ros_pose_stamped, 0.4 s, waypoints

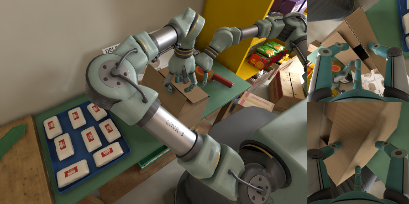R 474 21 182, -2 68 -73, 2 -73 -68, 91, tips 0 -53 146, 47 27 147, -46 27 147. L 401 135 275, 0 1 -100, -3 100 1, 54, tips 0 38 147, 29 -17 147, -29 -17 147. Base. Camera 55 432 733, 55 -30 -78, -49 -87 -2
right_pose: {position: {x: 0.4742, y: 0.0214, z: 0.1822}, orientation: {x: -0.931, y: -0.013, z: 0.004, w: 0.365}}
right_gripper: {position: 0.0911}
right_thumb: {thumb_x: 0.0000, thumb_y: -0.0526, thumb_z: 0.1464}
right_index: {index_x: 0.0470, index_y: 0.0274, index_z: 0.1467}
right_middle: {middle_x: -0.0462, middle_y: 0.0271, middle_z: 0.1468}
left_pose: {position: {x: 0.4014, y: 0.1347, z: 0.2746}, orientation: {x: 0.015, y: -1.000, z: -0.003, w: 0.000}}
left_gripper: {position: 0.0536}
left_thumb: {thumb_x: 0.0000, thumb_y: 0.0380, thumb_z: 0.1468}
left_index: {index_x: 0.0285, index_y: -0.0168, index_z: 0.1467}
left_middle: {middle_x: -0.0289, middle_y: -0.0166, middle_z: 0.1465}
base: {forward: 0.0000, left: 0.0000, turn_left: 0.000}

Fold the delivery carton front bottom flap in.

right_pose: {position: {x: 0.4739, y: 0.0216, z: 0.1785}, orientation: {x: -0.934, y: -0.013, z: 0.006, w: 0.358}}
right_gripper: {position: 0.0895}
right_thumb: {thumb_x: 0.0000, thumb_y: -0.0489, thumb_z: 0.1467}
right_index: {index_x: 0.0470, index_y: 0.0273, index_z: 0.1468}
right_middle: {middle_x: -0.0473, middle_y: 0.0271, middle_z: 0.1468}
left_pose: {position: {x: 0.4006, y: 0.1036, z: 0.2343}, orientation: {x: 0.014, y: -1.000, z: 0.001, w: 0.001}}
left_gripper: {position: 0.0474}
left_thumb: {thumb_x: 0.0000, thumb_y: 0.0286, thumb_z: 0.1459}
left_index: {index_x: 0.0284, index_y: -0.0169, index_z: 0.1467}
left_middle: {middle_x: -0.0287, middle_y: -0.0166, middle_z: 0.1466}
